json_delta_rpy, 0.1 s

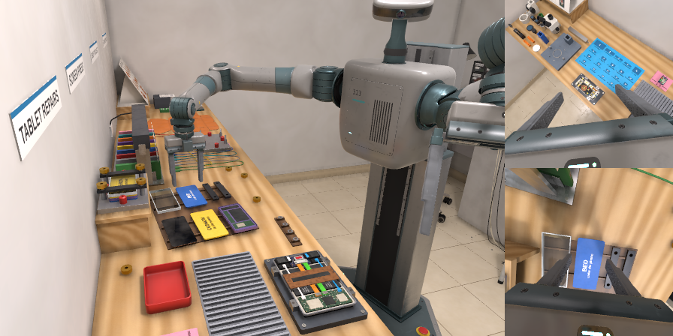R 549 -416 811, 0 0 -100, -98 19 0, 83. L 576 539 1103, 41 25 -88, 52 -85 0, 128. Base. Camera 1042 697 1361, -53 -76 -39, -82 57 1

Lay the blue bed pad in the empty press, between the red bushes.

{"right": {"position": {"x": -0.8, "y": 1.0, "z": -4.0}}}
